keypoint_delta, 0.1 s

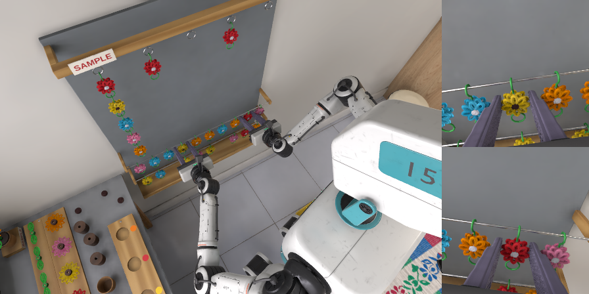R 114 1058 723, -46 38 81, 87 0 49, 45. L -161 1059 568, -46 38 81, 87 1 49, 45. Base. Camera 1190, 0 88 47, 100 0 0

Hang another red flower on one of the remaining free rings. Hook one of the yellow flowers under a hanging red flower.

R501493499503500501495500497 L501494499495499498503499503 B500500500
